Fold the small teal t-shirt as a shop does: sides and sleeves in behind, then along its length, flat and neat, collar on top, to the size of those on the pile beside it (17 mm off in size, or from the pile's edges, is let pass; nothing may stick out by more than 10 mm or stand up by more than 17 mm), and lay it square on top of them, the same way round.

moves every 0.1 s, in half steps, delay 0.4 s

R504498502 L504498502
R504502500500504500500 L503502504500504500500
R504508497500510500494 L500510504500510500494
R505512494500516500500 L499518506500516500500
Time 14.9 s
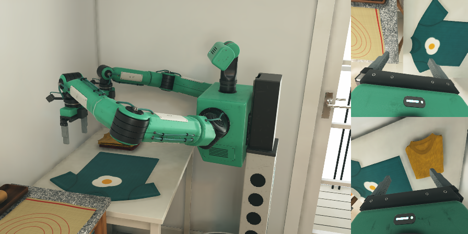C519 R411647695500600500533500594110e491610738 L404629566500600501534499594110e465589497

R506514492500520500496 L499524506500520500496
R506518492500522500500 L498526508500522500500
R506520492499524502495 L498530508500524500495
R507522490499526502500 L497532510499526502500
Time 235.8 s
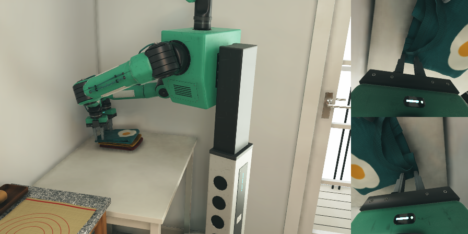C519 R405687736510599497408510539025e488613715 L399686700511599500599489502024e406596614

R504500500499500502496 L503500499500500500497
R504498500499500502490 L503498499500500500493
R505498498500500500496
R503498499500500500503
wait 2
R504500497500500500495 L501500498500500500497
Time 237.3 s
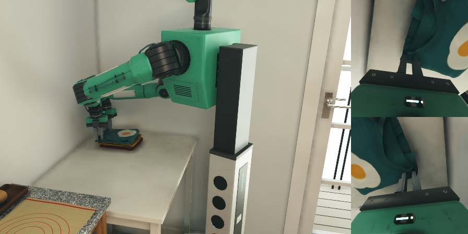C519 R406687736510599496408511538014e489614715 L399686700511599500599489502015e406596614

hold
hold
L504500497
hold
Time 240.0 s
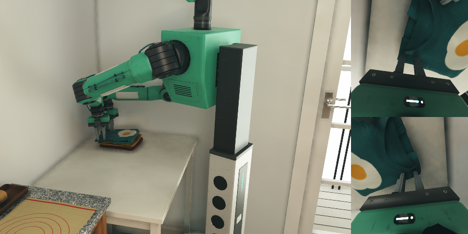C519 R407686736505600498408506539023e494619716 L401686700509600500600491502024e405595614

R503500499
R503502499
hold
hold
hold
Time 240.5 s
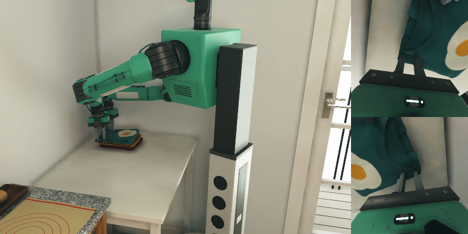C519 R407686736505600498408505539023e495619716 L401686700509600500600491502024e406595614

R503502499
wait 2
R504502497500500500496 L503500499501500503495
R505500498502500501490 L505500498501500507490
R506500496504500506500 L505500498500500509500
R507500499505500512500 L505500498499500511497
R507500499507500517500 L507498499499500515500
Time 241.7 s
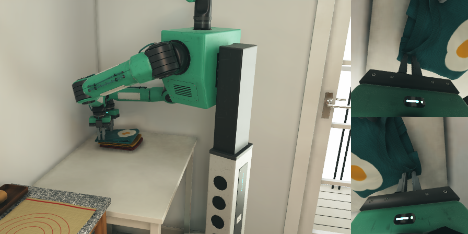C519 R407686735501600500408501539014e498622717 L402686700504600500600496502012e405594614

L501502498500500500503
hold
L503500499
hold
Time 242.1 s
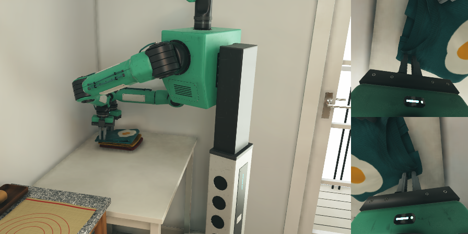C519 R408686735492600504408491538013e504626717 L403686700495600500600505502011e405593614

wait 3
L501500498500500500504
L498500499500500500508
L498500499499500497500
L498502499500500491504
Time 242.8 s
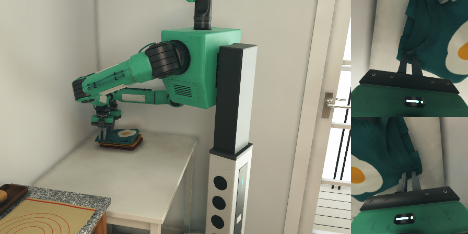C519 R408686735492600504408491538013e504626717 L402686700495600500600505502014e405593615

L496502498500500487500
L498504499502500483500
L500502500502500479500
L501502498502500479500
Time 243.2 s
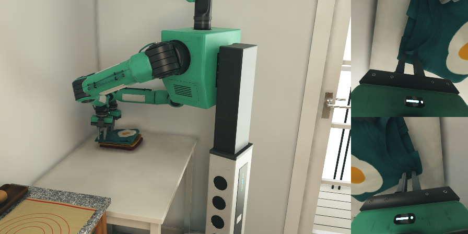C519 R408686735492600504408491538013e504626717 L402686700498600500600502502025e405593615

L501502498501500485500
hold
hold
hold
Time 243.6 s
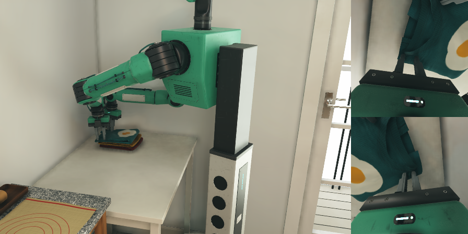C519 R408686735492600504408491538013e504626717 L401686700510599500599490502026e406595614

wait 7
L503502499499500497496
L505502498499500497490
L507502499500500496496
L507502499500500496497
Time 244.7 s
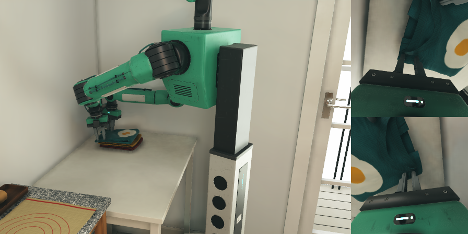C519 R408686735492600504408491538013e504626717 L401686700515599501599485502025e406596614

L507502499500500500500
L508500497
L505500498501500503500
hold
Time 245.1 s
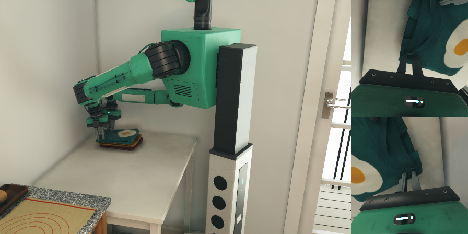C519 R408686735492600504408492538013e504626717 L402686700517599501599483502016e406597614

hold
R505500498500500504496 L505500498498502508497
R507500499503500508500 L507500499499502515500
R507500499503500508500 L507498499499500520500e496486507
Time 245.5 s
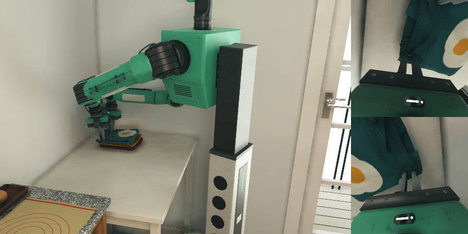C519 R408686735492600504408492538013e504626717 L402686700515599501599485502014e406596614

R503500499502500505500 L505498498500500522500
hold
hold
L501500498
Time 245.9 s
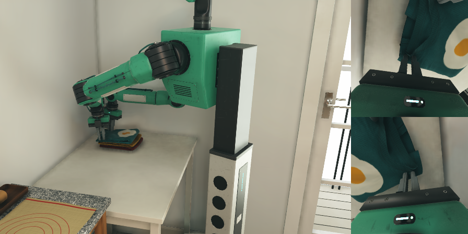C519 R409686735489599505408488538009e507628717 L403686700508600500600492502011e405595614

hold
hold
L503496499
L501490498500500500509
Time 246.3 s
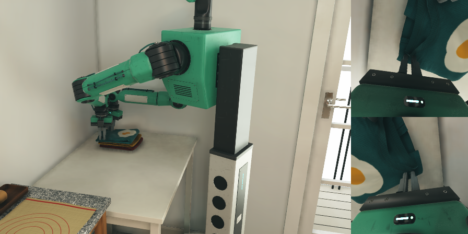C519 R408686735487599505409486538009e507629717 L403686700500600500600500502011e405593614

L499486497499500497500
L498484499501500494512
L498488499501500489500
L500496500501500489500
L501504498499498493500
L501508498
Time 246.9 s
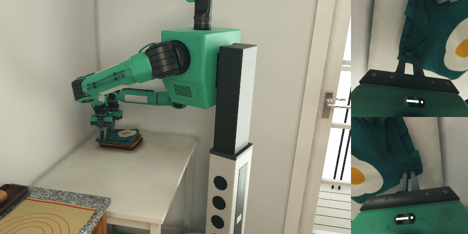C519 R408686735487599505409486538009e507629717 L403684700501600500600499502020e404593614

L501508498500500500500
L501506498
hold
L503500499
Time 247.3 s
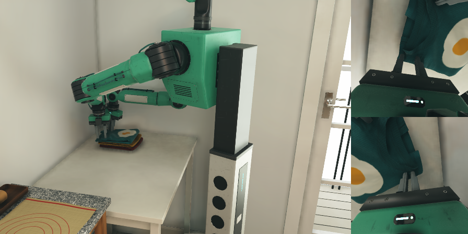C519 R408686735487599505409486538009e507629717 L402684700508600500600492502030e404593614

L502500501
hold
hold
hold
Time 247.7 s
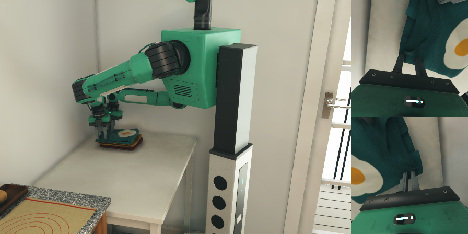C519 R408686735487599505409486538009e507629717 L402685700508600500600492502030e405594614

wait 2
L504500497500500500496
L505502498
L505504498
L503504499
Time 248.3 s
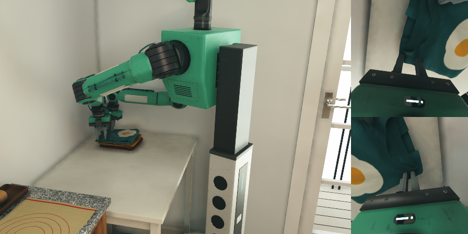C519 R408686735487599505409486538009e507629717 L402685700508600500600492502030e405594614

hold
L503502499500500500496
hold
L505502498501500498496
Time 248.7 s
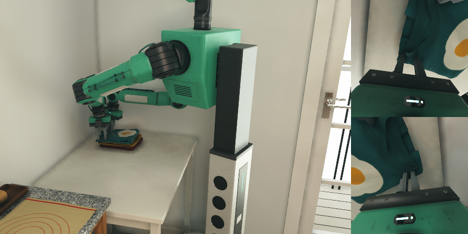C519 R408686735487599505409486538009e507629717 L403686700508600500600492502026e405595614

L505500498500500496500
L505502498500500496496
L507502499
L507500499501500498500
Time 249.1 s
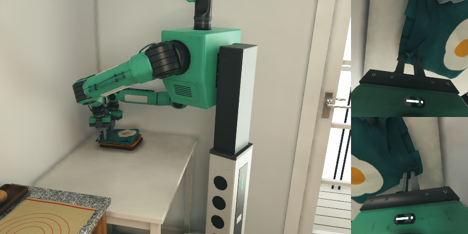C519 R409686735487599505409486538009e507629717 L403686700508600500600492502019e405595614

hold
L505502498
hold
hold
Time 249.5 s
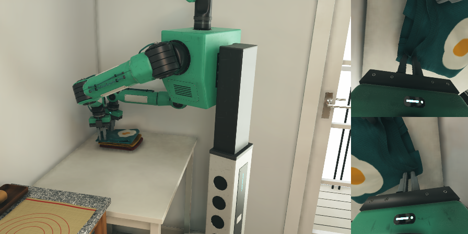C519 R408686735487599505409486538009e507629717 L404686700511599501599489502015e406595614

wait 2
L507500499499500502497
L510500498499500506492
L508500497499500511496
L505500498499500515504
L505500498499500511500
L504500500500500504500
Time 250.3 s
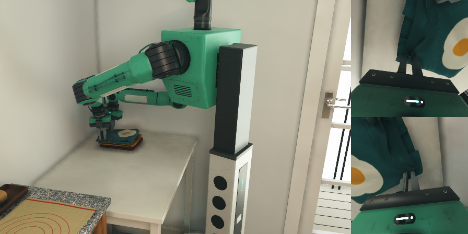C519 R408686735487599505409486538009e507629717 L404686700510599501599490502013e406595614

hold
hold
hold
hold
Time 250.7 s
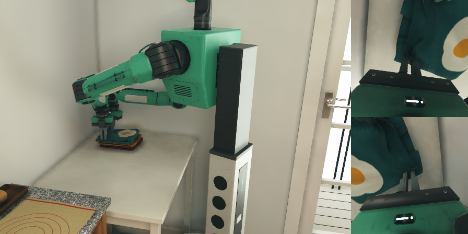C519 R408686735487599505409486538009e507629717 L405686700502600500600498502009e405594614

R505502498502502501497 L507500499500500509497
R508502497 L510498498500500518500
R508500497500500500497 L507498499501500521500e501488512
L504500500501500516500
L503500499500500509500
R503502499500500500506
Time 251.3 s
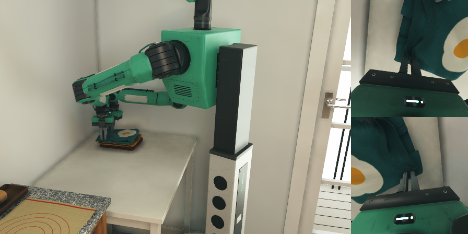C519 R409686735487599506409486539003e508629717 L405686700498600500600502502009e405593614

L501500498499500502497
hold
hold
hold
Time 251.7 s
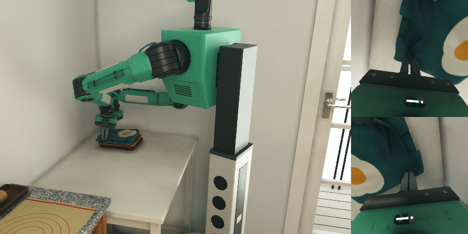C519 R409686734487599505409486538002e508629717 L406685700488599500599512502004e405592616

hold
L501500498500500500506
hold
hold
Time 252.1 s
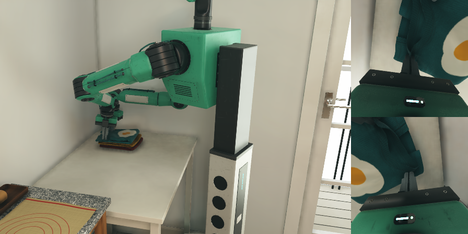C519 R409686734487599505409486538002e508629717 L406685701488599500599512502003e405592616

R504496500502500501500 L501496498500500504500
R504492500503500504500 L499492497501500507500
R503488499503500508500 L498488499499498511500
R500484500503500511500 L496484498500498513500
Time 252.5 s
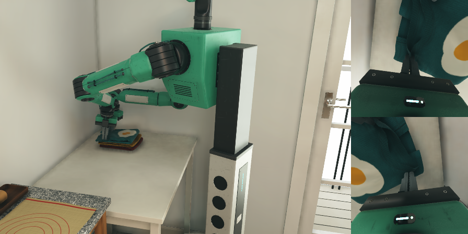C519 R409686734487599505409486538002e508629717 L406685701488599500599512502003e405592616

R497484501506500514500 L493482501500500518500
R496484500507500517500 L489484499499500520500
R496490498509500518500e522518493 L488488501499500520500
R496492500507500517500 L488492501500500518500
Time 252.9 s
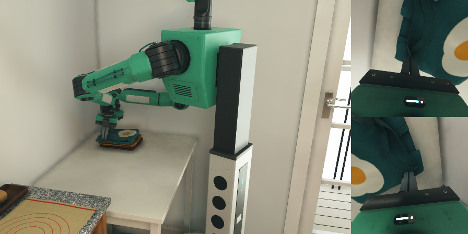C519 R409684735483598507409482538002e511631718 L405684701482598500598518502003e404590616

R498496499503500511500 L493496501499500511500
L498498499500500504500
hold
hold
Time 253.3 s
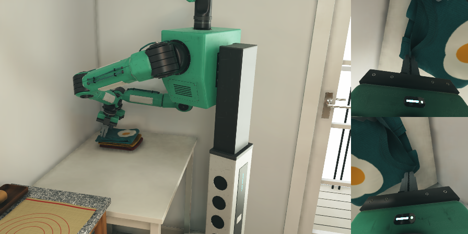C519 R408682735472595512412469537002e517634717 L403681701469595500595531502003e405588618

hold
hold
R501498498
hold
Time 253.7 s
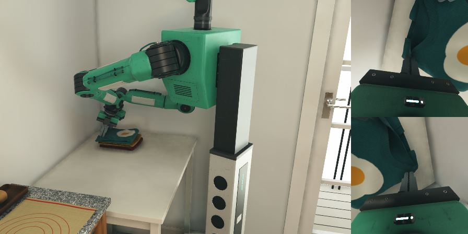C519 R408682735469594513413466536002e517635717 L402681701466594499594534502003e405588619

hold
R499496497 L500494500
R496492498 L498492499
R493490501 L494490499
R490490502 L491492500
R490492502 L488492501
R491494500 L490494502
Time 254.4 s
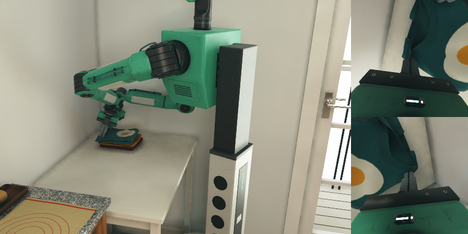C519 R408681735469594513413466536002e517635717 L402681701466594500594534502003e405588619

R491496500 L491496500
R493498501502500501500 L493498501
R496498500 L494498499
R496498500 L496498500
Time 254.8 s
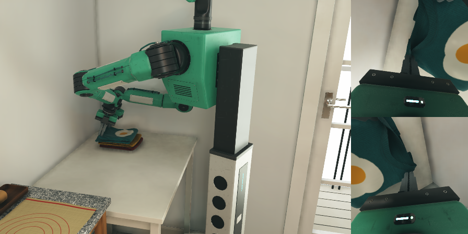C519 R405680735469594513413466536002e515633717 L400680701466594499594534502003e404587619

hold
hold
hold
hold
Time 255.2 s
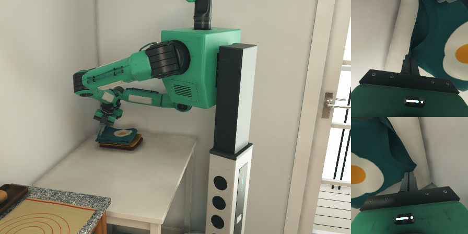C519 R404680735468594513413466536002e513633717 L398679702466594499594534502003e404587619

R503500499496500491500 L503500499500500491500
R503502499491500482500 L503502499501500480500
R499506497490500475500 L499508497501500471500e499506493
R501512498489500470500 L499512497501500467500
R502512496487500469500 L501512498501500467500
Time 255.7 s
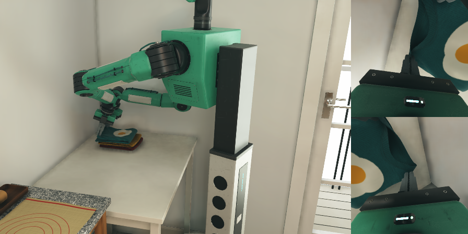C519 R403680736469594513413466536002e513632717 L398679702466594499594534502003e404587619

R504510497489500470500 L504512497501500467500
R504508497489500472500 L503510499501500471500
R503508499491500478500 L503510499501500476500
R503506499494500486500 L503506499501500485500
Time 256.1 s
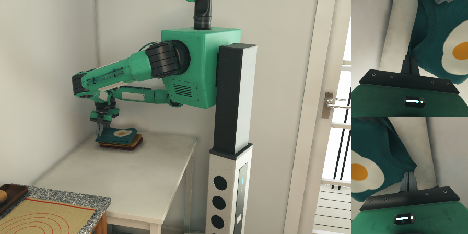C519 R403683736491599504408490539002e500623716 L398682702490599500599510502003e404590616

R505502498497500492500 L504504497500500491500
hold
R504498497
hold
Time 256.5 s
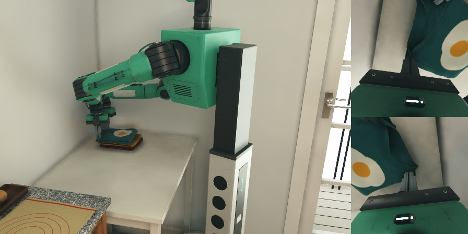C519 R403685736506600498408506539002e490615715 L398684702506600500600494502003e405593616

R503498499
hold
hold
hold
R504498500
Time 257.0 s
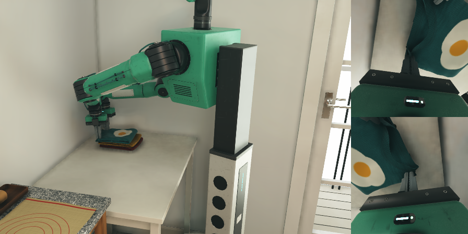C519 R403685736508600497408509539002e487612714 L398685702509600500600491502003e406594616

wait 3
R500498500501500503510 L496498498501500503510
R496498503502500505522 L492500498500500504521
R493498505502500505500 L489500499499500506500
R491496504503500508506 L489498499500500509506
R489494503504500509500 L489494499500500509500
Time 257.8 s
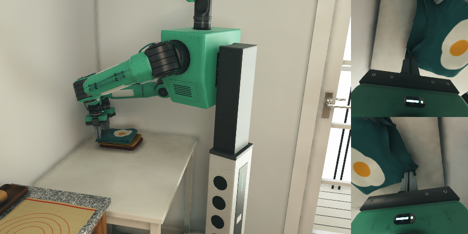C519 R403685736508600497408509539006e488612714 L398685702509600500600491502003e406594616

R492492503504500509500 L490492497500500509500
R495486502503500508500 L492486498500500509500
R497480501502500505506 L495480497501500507506
R499466502504500506500 L498466499501500507500
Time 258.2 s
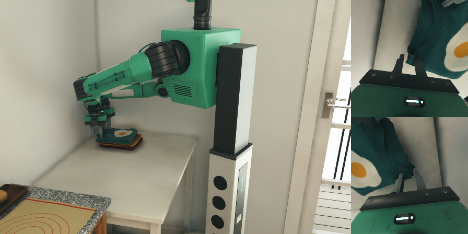C519 R401685737503600499408503539030e488613715 L395685702503600500600497502030e406593616

R502456501503500508500 L501458498500500509500
R503468499502500505500 L503468499
R504488497
hold
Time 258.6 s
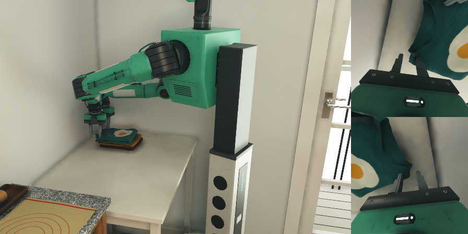C519 R399683737499600501408499539036e490614715 L393683702498600500600501502036e404591616

hold
hold
hold
R510480498501494503504 L510482498499506502505e497486505
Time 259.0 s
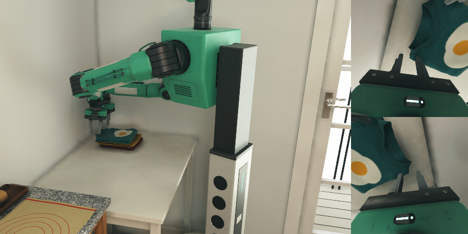C519 R399677738495600502408495539036e493616717 L393677702495600500600505502036e403588614

R519464498501488503512 L517466497499510502512
R531452496501484503500 L529452497501514503500
R542452492501484503507 L540452496501518503507
R554454491500484504500 L551454492500518504500
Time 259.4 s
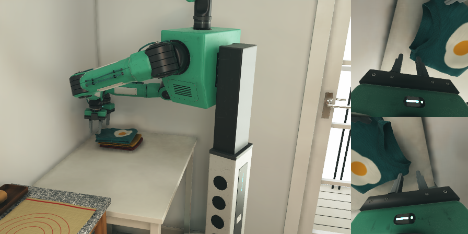C519 R399678738495600502408495539036e493616717 L393677702495600500600505502036e403588614

R560462488500484504505 L558462491500516504505
R560470488501486503500 L558470491500514504500
R553480489501490503500 L549478491499510502500e496486503
R530488493 L530488493499506502500
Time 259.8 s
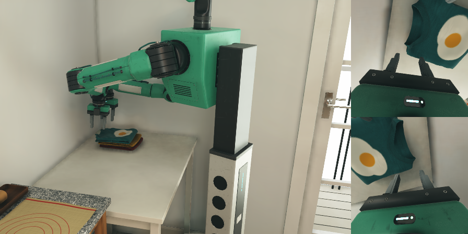C519 R406668737493600503404492528055e503623722 L400668701493600501599508490055e399582612

R511496497500498500500
hold
R501500498
hold
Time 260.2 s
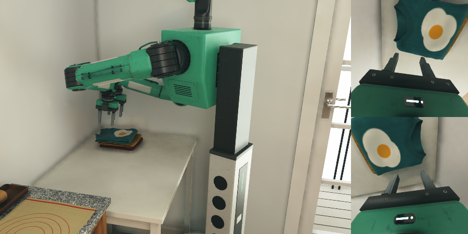C519 R416663734490599502403489520060e512627724 L410662700490599502598510482060e398579611

hold
R523498494500500500497 L524498497500498500497
R543500490 L545500496
R561504486499498502496 L564504494501500503497
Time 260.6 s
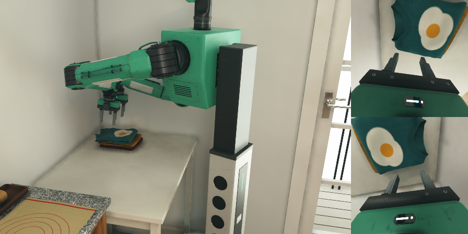C519 R417662734490599502402489519060e513628725 L411662699490599502598511481060e398578611

R566506484501498503492 L571506493501500503492
R569514484501498503500 L573512492501498503500
R567520483499498502495 L572518492501496503495
R565526483499498502500e563524492 L568526490e518518522
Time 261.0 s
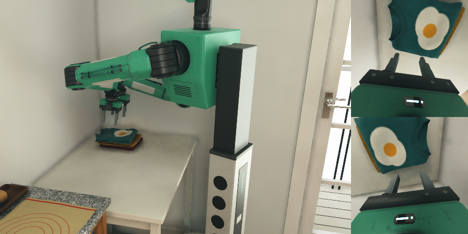C519 R423663733490599502402489519054e520632725 L417662699490599502598511482054e398580613

R559532485501498503496e559522490 L561530491501498503496
R549540487e555518490 L552538491
R541548490 L543546490
R526556493 L527556491
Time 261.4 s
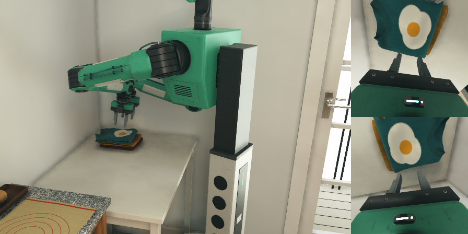C519 R437666729487599502402487517044e535637725 L432666698487599502598513484044e401583616

R513560496500498500497 L514560494500500500497
R504554497 L504554497
R501542498 L501542498
R501522498 L501524498
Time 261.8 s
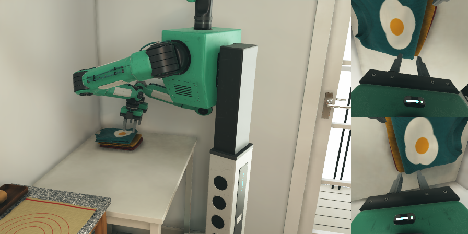C519 R446674727486599502402486516040e544640723 L441673696486599502598514484040e404588619

hold
hold
hold
hold
